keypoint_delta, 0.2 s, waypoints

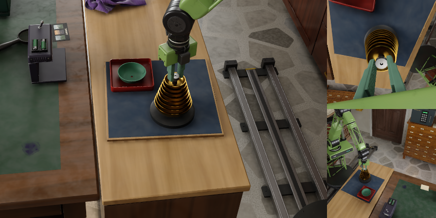R 94 1162 1262, 0 100 0, 84 0 54, 25. Camera 1332, 4 72 70, 100 -5 0

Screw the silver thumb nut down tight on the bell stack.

R500500500498500515502500484
